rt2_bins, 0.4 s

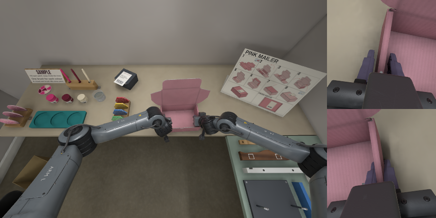R 551 -213 28, 57 4 -82, 7 -100 0, 13. L 536 9 29, 56 3 -83, 7 -100 1, 30. Base. Head 0 62. Camera 225 0 752, 47 0 -88, 0 -100 0

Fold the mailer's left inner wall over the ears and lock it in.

0 128 128 128 128 128 128 237 128 126 130 129 128 129 255 128 128 128 128 128
